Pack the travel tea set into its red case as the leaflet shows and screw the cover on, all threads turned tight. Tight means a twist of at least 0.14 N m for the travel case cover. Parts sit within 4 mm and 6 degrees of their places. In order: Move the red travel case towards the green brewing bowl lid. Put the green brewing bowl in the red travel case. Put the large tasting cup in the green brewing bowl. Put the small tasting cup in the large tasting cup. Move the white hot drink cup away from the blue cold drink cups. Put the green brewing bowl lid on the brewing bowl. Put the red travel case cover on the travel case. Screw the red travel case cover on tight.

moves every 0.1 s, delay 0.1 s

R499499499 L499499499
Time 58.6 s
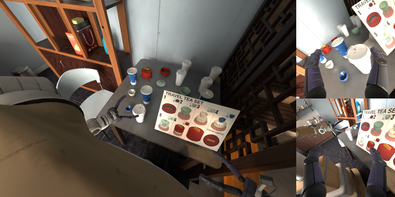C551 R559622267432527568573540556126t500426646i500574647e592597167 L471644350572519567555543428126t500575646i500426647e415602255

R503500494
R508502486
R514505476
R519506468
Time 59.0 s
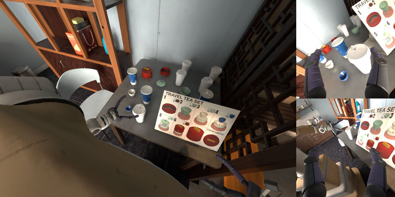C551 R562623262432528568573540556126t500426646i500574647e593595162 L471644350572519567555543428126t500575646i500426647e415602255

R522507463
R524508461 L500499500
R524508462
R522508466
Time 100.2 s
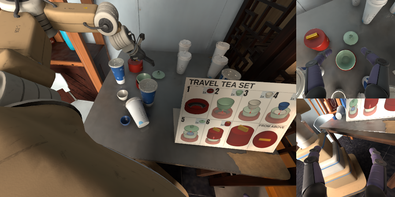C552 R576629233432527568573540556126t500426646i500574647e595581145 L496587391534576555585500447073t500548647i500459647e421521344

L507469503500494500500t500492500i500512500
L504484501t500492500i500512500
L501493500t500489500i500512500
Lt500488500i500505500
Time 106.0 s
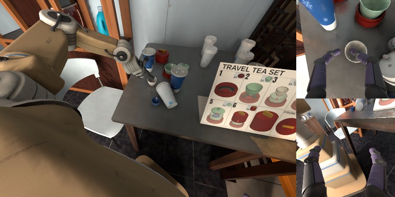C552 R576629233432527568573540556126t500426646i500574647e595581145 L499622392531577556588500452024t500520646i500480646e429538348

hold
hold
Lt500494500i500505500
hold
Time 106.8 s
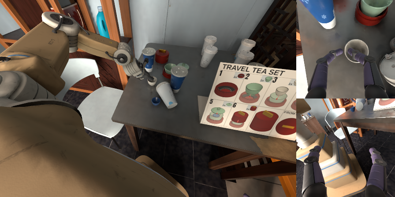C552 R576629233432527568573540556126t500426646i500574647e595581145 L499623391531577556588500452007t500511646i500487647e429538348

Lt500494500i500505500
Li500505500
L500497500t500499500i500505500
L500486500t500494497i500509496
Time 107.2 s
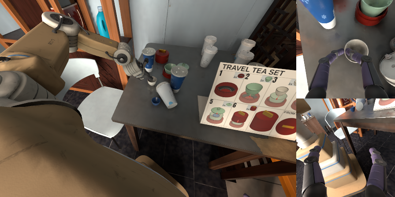C552 R576629233432527568573540556126t500426646i500574647e595581145 L499623391531577556588500452000t500507647i500490648e429538348

L502473501t500488493i500517491
L512464506501499500500t500482490i500523487
L523460513t500483491i500522488
L533460518501498500500
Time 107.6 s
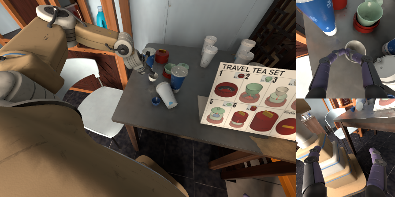C552 R576629233432527568573540556126t500426646i500574647e595581146 L504610394531576557588500452000t500505646i500492646e433532348

L537463520
L543471519500498500500e548486499
L547481518500497500500e556492496
L548494516501497500500e559501493
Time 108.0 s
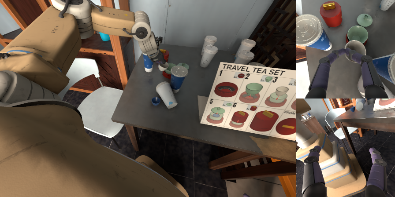C552 R576628233432527568573540556126t500426646i500574647e595581145 L522598403529577557589500455000t500505646i500492646e452526348

L544505512501497500500
L537510509
L528510505500499500500
L514506502
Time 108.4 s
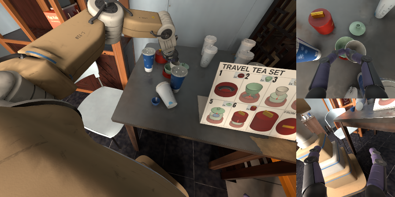C552 R576629233432527568573540556126t500426646i500574647e595581145 L538601407527577558591500458000t500505646i500492646e472531343

L503502500
hold
L498499500501499499500
hold
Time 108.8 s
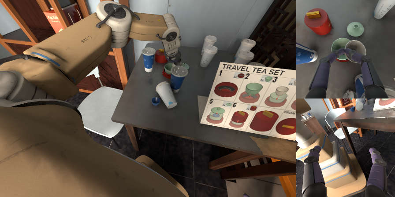C552 R576629233432527568573540556126t500426646i500574647e595581145 L539602407527577559591500459000t500505646i500492646e473532343

hold
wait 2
L498499499
L497499499
hold
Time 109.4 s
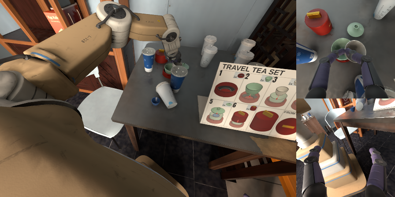C552 R576629233432527568573540556126t500426646i500574647e595581145 L539602407527576559591500459000t500505646i500492646e473532343

hold
hold
L493501509500500501500
L489504518
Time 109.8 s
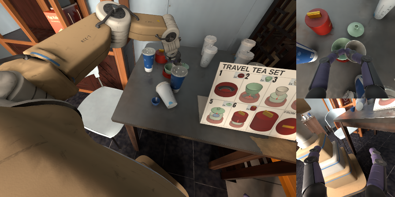C552 R576629233432527568573540556126t500426646i500574647e595581145 L539602408527576559591500459000t500505646i500492646e473532343

L488511519501501501500
L490518515
L493521508
L497520502
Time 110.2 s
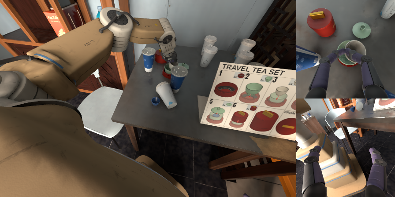C552 R576629233432527568573540556126t500426646i500574647e595581145 L535608415526576559591502458000t500505646i500492646e474538343

L498516500
L498513499
L498510499
L499508499
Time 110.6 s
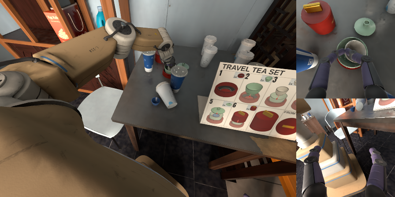C552 R576629233432527568573540556126t500426646i500574647e595581145 L534616416526576559591502458000t500505646i500492646e475542342

L499504499500500500500
hold
hold
Lt500488494i500517491
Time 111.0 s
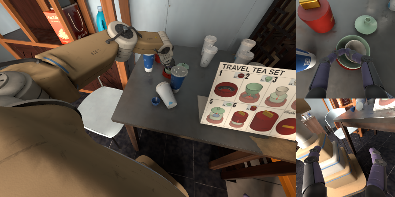C552 R576629233432527568573540556126t500426646i500574647e595581145 L535617416526576559591502458000t500505646i500492646e476543342

Lt500496498i500506497
Lt500501500i500499500
Lt500503500i500497500
Lt500505500i500495500
Lt500509500i500493500
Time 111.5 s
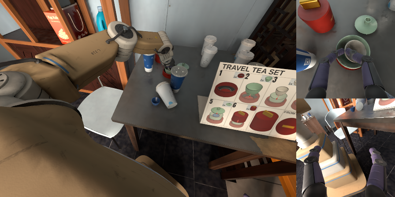C552 R576629233432527568573540556126t500426646i500574647e595581145 L535617416525576559591502458001t500508646i500490646e476543342

Lt500507500i500493500
Lt500504500i500494500
L498498499i500495501
L498492499
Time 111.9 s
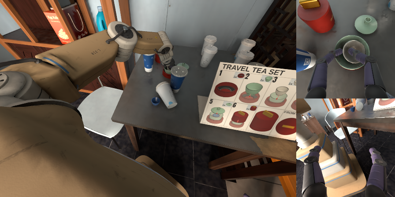C552 R576629233432527568573540556126t500426646i500574647e595581145 L535618416525576559591502458015t500515646i500484646e476543342

L498486498
L496480493
L494476489i500503500
L492477488i500504500
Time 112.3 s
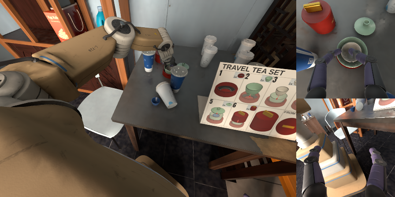C552 R576629233432527568573540556126t500426646i500574647e595581145 L534612414526576560591502458018t500515646i500481647e471537344

L493481488
L496488492
hold
Li500501500
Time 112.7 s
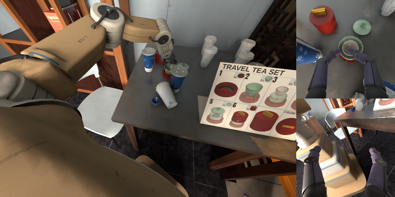C552 R576629233432527568573540556126t500426646i500574647e595581145 L532605410526576560591502458014t500515646i500485647e468533345

hold
L497498499t500506500i500494500
L490491496499502501500
L482482493497505501500
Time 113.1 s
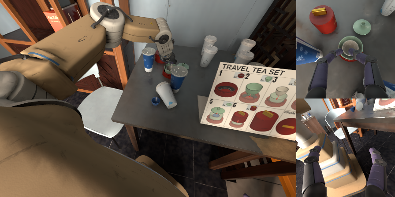C552 R576629233432527568573540556126t500426646i500574647e595581145 L532605410526577559591502458018t500518646i500483647e466531346

L474475487496509502500t500502500
L468472481495512502500
L466473473495514502500
L468479466495516502500
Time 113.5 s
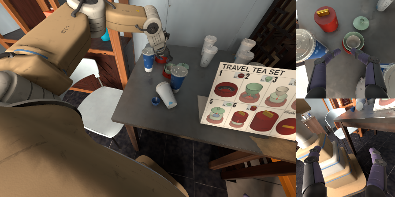C552 R576629233432527568573540556126t500426646i500574647e595581145 L521595403531580551584502446026t500521646i500479647e448523348

L470486459496517501500
L474492454497517500500
L478498452498517499500
L483502451499516498500
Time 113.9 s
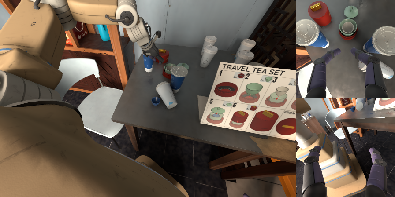C552 R576629233432527568573540556126t500426646i500574647e595581145 L510590386541582540569500427026t500521646i500479647e427522345

L488508450500514497500
L493512449501513497500
L498517451501511497500
L501522454502510497500e493511499
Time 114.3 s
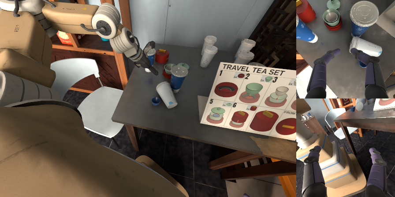C552 R576629233432527568573540556126t500426646i500574647e595581146 L506594365552579532553500415026t500521646i500479647e416527343

L502529464502507497500
L501533476501504498500
L500533486500503499500
L499527494
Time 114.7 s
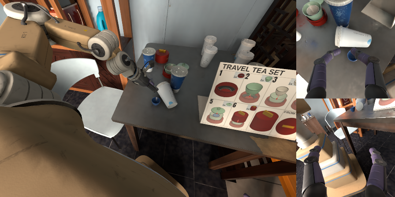C552 R576629233432527568573540556126t500426646i500574647e595581146 L507607352557577529546500411026t500521646i500479647e417534344

L498515498
hold
hold
hold
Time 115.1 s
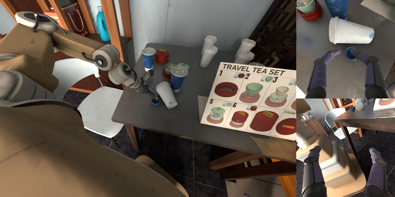C552 R576629233432527568573540556126t500426646i500574647e595581145 L507613351557577529545500411026t500521646i500479647e416537344

L500499500
L500501500i500502500
L500508499t500496499i500507498
L499516499500500499500t500499500i500501500
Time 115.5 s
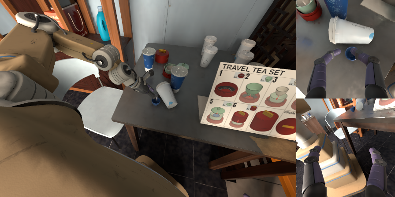C552 R576629233432527568573540556126t500426646i500574647e595581146 L507614351557577528545500410023t500521646i500481647e417537344

L499520500t500495499i500507498
L498518500t500500501i500498501
L499514499
L499511499
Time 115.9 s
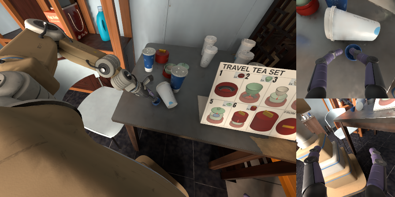C552 R576629233432527568573540556126t500426646i500574647e595581145 L507622351558577528545500411019t500519646i500483646e417542344

L499506499t500501500
Li500499500
hold
hold
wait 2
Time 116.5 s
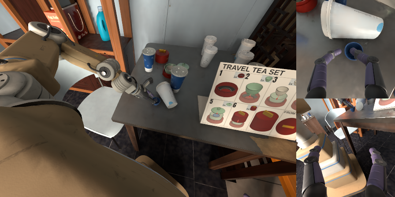C552 R576629233432527568573540556126t500426646i500574647e595581146 L507624351558577528545500411022t500520646i500481647e417543344

L500499500
L501498500
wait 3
Lt500495500i500505500
hold
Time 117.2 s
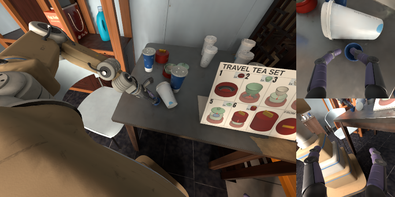C552 R576629233432527568573540556126t500426646i500574647e595581146 L507624351558577528545500411021t500519646i500482647e418543344

Lt500495500i500505500
Lt500495500i500506500
Lt500495500i500506500
Lt500495500i500506500
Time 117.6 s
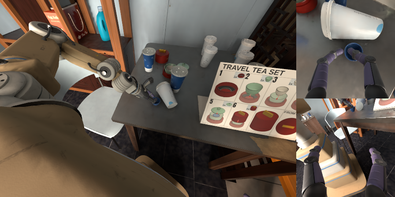C552 R576629233432527568573540556126t500426646i500574647e595581146 L507624351558577528545500411007t500512646i500488647e418543344

Lt500495500i500506500
Lt500495500i500506500
L499492499t500497499i500505498
L499480500t500492495i500514492e498488500
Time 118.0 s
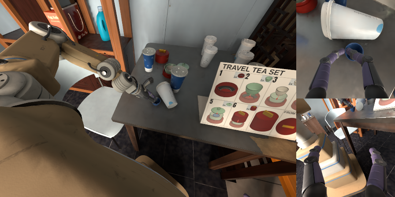C552 R576629233432527568573540556126t500426646i500574647e595581146 L507623351558577528545500410000t500508647i500492648e417543344

L493470504500498500500t500486492i500522487e492482497
L481465511499496501500t500484491i500522487e481480490
L470463519499493502500
L465465523498492502500i500521489
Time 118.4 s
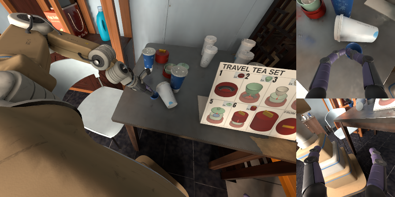C552 R576629233432527568573540556126t500426646i500574647e595581146 L500609356555577531549499413000t500507645i500494646e409535340

L466467528498490503500
L471469536498488503500
L483475543499486503500
L498482549500485502500
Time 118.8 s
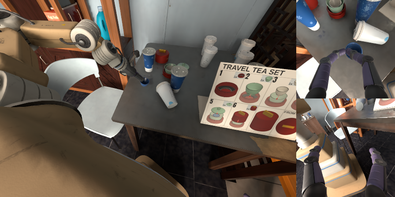C551 R576628233432527568573540556126t500426646i500574647e596581146 L489597370548580537562499422000t500507645i500494646e403533336

L512489551500485501500
L522495549501486501500e544483521
L529498545502487500500
L535499542503488499500
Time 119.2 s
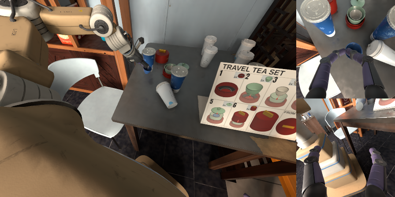C552 R576629233432528568573540556126t500426646i500574647e595581145 L497595391539580546577500436000t500507645i500494646e419527344

L540500537503490499500
L545501532503492499500
L549502528503494499500
L551502525502495499500
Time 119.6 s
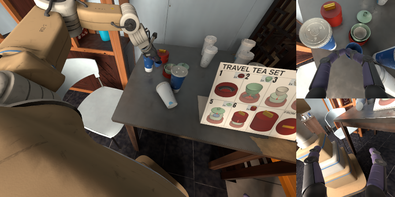C552 R576629233432528568573540556126t500426646i500574647e595581145 L515596406533579552584500445000t500507645i500494646e443526348

L549502523502496499500
L546503521503496498500
L536508516
L523516510502498499500
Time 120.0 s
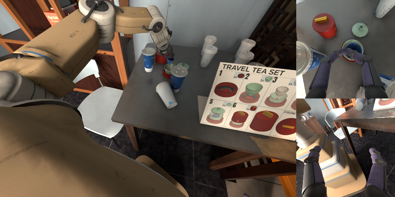C552 R576629233432527568573540556126t500426646i500574647e595581145 L533599415532577555587500450000t500507645i500494646e467531345

L511516505
L503509501
hold
hold
